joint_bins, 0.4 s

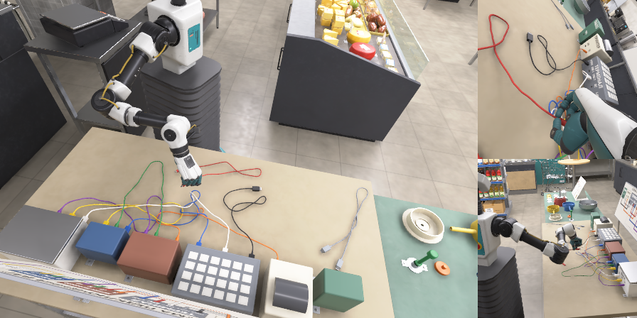R joints -4 64 110 42 -71 25, 417 -502 77, -18 -16 -97, 98 -14 -16, 0, tips 18 38 106, 19 55 108, 7 45 63, -10 43 57, -22 42 51. Torso joints 328. Base. Camera 844 -934 910, -30 59 -75, 85 52 7

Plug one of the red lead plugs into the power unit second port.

159 125 91 164 125 32 0 128 128 128 128 128 128 128 128 128 128 128 128 128 128 128 128 128 128 128
